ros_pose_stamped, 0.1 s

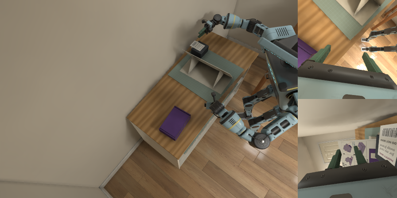R 531 -535 213, 78 62 -7, 1 -13 -99, 40. L 530 126 189, -9 -45 -89, -98 19 0, 100. Base. Camera 810 696 1562, 12 -44 -89, -99 4 -16
right_pose: {position: {x: 0.5312, y: -0.5354, z: 0.2134}, orientation: {x: -0.676, y: 0.283, z: -0.330, w: 0.595}}
right_gripper: {position: 0.0401}
left_pose: {position: {x: 0.5303, y: 0.1261, z: 0.1891}, orientation: {x: 0.617, y: -0.751, z: 0.150, w: 0.181}}
left_gripper: {position: 0.0997}
base: {forward: 0.0000, left: 0.0000, turn_left: 0.000}

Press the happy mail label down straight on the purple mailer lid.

right_pose: {position: {x: 0.5173, y: -0.5692, z: 0.1776}, orientation: {x: -0.677, y: 0.283, z: -0.328, w: 0.595}}
left_pose: {position: {x: 0.5304, y: 0.1260, z: 0.1891}, orientation: {x: 0.617, y: -0.751, z: 0.149, w: 0.181}}
base: {forward: 0.0001, left: 0.0001, turn_left: 0.000}
